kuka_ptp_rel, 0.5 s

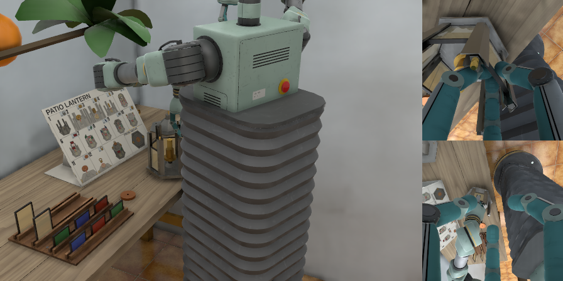R joints 119 52 -79 122 -108 137 44, 342 -239 508, 0 0 -100, -95 32 0, 44, tips 0 -30 147, 26 15 147, -26 15 146. L joints 73 8 -98 105 -140 100 -25, 379 -42 137, -1 -2 -100, -6 -100 2, 1, tips 0 12 146, 4 -4 145, -6 -5 144. Torso joints 498. Base. Camera -863 939 854, 67 -61 -43, -67 -74 1

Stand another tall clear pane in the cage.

R: GRIP(43.9)
L: PTP_REL {A1 -1.67, A2 -0.28, A3 -1.09, A4 -1.88, A5 -0.90, A6 -1.83, A7 -0.09}
L: GRIP(1.7)
L: SET_thumb({thumb_x 0.0, thumb_y 22.3, thumb_z 12.3})
L: SET_index({index_x 24.5, index_y -15.7, index_z 19.0})
L: SET_middle({middle_x -22.5, middle_y -13.4, middle_z 16.9})
